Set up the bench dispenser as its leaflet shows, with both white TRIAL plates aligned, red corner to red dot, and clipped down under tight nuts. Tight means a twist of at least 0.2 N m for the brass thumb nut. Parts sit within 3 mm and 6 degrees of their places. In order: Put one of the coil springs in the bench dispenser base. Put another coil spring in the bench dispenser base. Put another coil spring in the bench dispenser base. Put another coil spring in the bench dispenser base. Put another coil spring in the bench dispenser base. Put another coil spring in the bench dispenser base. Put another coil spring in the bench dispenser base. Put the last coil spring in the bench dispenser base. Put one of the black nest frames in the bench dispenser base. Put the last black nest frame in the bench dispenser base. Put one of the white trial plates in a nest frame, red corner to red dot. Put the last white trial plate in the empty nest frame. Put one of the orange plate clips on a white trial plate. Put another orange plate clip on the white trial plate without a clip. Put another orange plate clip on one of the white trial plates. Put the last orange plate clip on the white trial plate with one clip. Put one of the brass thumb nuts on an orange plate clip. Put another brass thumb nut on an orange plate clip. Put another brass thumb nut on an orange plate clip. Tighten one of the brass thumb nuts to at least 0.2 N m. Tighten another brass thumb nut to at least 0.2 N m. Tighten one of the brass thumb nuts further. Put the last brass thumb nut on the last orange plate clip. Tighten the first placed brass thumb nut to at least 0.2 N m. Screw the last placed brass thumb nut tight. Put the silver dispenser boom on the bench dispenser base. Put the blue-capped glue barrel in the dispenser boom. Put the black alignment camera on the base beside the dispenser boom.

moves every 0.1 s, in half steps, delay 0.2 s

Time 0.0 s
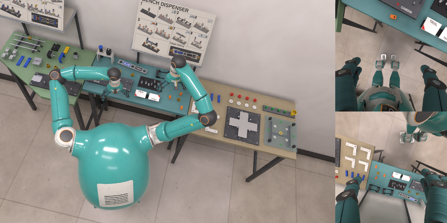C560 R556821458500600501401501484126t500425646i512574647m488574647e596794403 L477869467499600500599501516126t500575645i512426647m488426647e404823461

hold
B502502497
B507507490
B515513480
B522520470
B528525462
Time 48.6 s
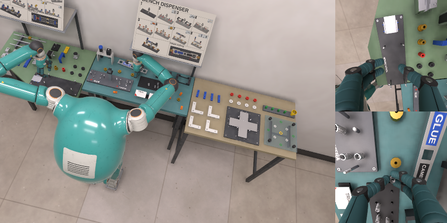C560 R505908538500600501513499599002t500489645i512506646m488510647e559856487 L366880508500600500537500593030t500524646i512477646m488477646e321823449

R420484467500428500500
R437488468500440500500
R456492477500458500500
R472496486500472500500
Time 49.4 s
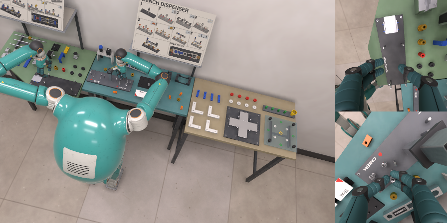C560 R480902528500600500440500580002t500489645i512506646m488510647e546853494 L366880508500600500537500593030t500524646i512477646m488477646e321823449

hold
hold
hold
R499510499
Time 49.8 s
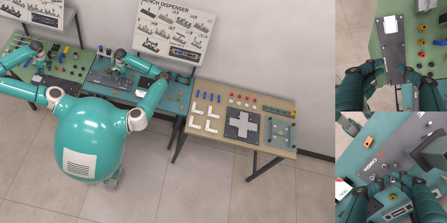C560 R480902528500600500438500579002t500489645i512506646m488510647e546853494 L366880508500600500537500593030t500524646i512477646m488477646e321823449

R499522499
R499526499
R500522500
R501520499
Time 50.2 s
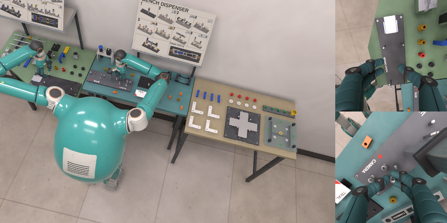C560 R480905528500600500438500579002t500489645i512506646m488510647e546855494 L366880508500600500537500593030t500524646i512477646m488477646e321823449

R500518500m500497499
R500512500t500501500i500499500m500499500
Rt500499500i500501500m500501500
Rt500498500i500503500m500502500
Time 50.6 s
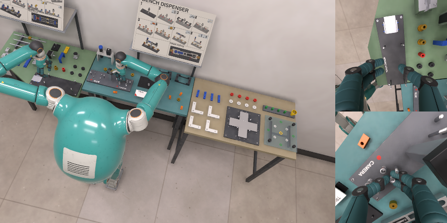C560 R480909527500600500438500579002t500489645i512506646m488510647e546857494 L366880508500600500537500593030t500524646i512477646m488477646e321823449

Rt500496500i500504500m500504500
hold
Rt500499500m500502500
Rt500499500i500504500
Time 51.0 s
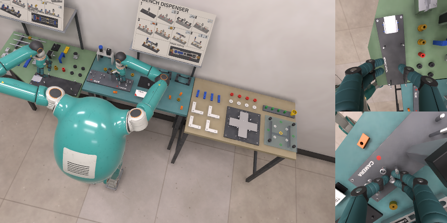C560 R480910527500600500438500579008t500486645i512509646m488513647e546857494 L366880508500600500537500593030t500524646i512477646m488477646e321823449

R501498501
R501486501i500503500
R501474501
R509468502500504500500
R522472506500510500500t500499500i500501500m500501500
